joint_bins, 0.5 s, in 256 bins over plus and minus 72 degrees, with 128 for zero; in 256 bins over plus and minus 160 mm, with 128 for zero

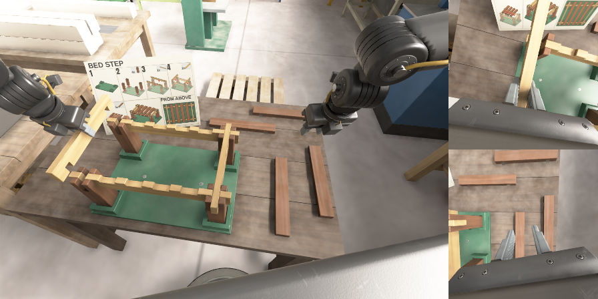R joints 118 49 -124 132 -67 -14 -7, 475 -333 256, 34 -4 -94, -9 -100 0, 36. L joints 105 45 -111 101 -64 -4 -51, 593 317 244, 30 -8 -95, -29 -96 -1, 18. Torso joints 791. Base. Head -10 53. Camera 123 -13 698, 59 -10 -80, -17 -98 0

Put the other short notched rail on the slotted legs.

128 128 128 128 128 128 128 83 125 125 126 131 132 123 132 0 129 128 128 128 128 128
